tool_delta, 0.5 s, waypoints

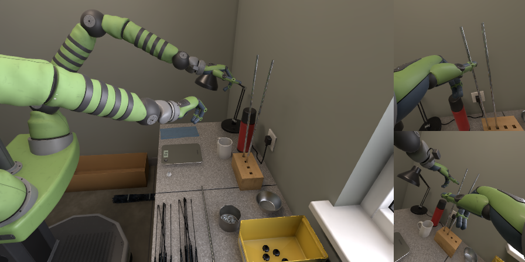R 8 428 716, 36 82 45, 70 -55 45, 0, tips 81 80 118, 17 27 119, 5 28 119. L 152 403 933, 55 81 -20, -82 49 -30, 0, tips 81 -81 117, 18 -27 120, 5 -28 119. Camera 811, 1 55 83, 100 -1 0

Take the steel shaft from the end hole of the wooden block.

R498501546499502488500t500500500i500500500m500500500 L517490535508484505500t501500500i501500500m500499500
